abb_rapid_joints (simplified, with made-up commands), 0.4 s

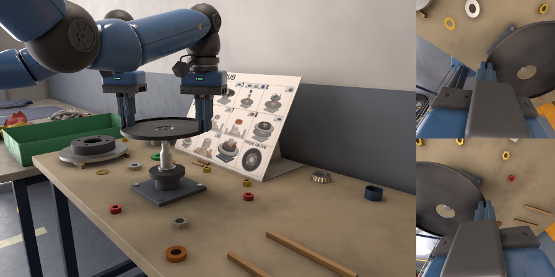R joints -13 34 69 1 -103 -17, 620 -92 174, 0 1 -100, 50 -87 -1, 4. L joints -17 18 95 0 -113 47, 516 82 173, 0 0 -100, 50 -87 0, 4. Torso joints 837. Base. Camera 156 -654 341, 62 74 -26, 76 -65 -2
T_ROB_R: MoveAbsJ [-12.6,34.3,68.6,0.6,-102.9,-16.9], v10, fine, tool0;
T_ROB_R: g_MoveTo 3.7;
T_ROB_L: MoveAbsJ [-17.1,18.1,94.7,-0.3,-112.6,46.8], v10, fine, tool0;
T_ROB_L: g_MoveTo 3.8;
Set_torso [837.1];
Set_base [0.0,0.0,0.0];

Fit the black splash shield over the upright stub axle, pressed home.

T_ROB_R: MoveAbsJ [-12.8,33.7,63.2,0.8,-96.8,-17.1], v100, fine, tool0;
T_ROB_R: g_MoveTo 0.2;
T_ROB_L: MoveAbsJ [-16.9,16.6,90.3,-0.2,-106.8,46.7], v100, fine, tool0;
T_ROB_L: g_MoveTo 0.0;
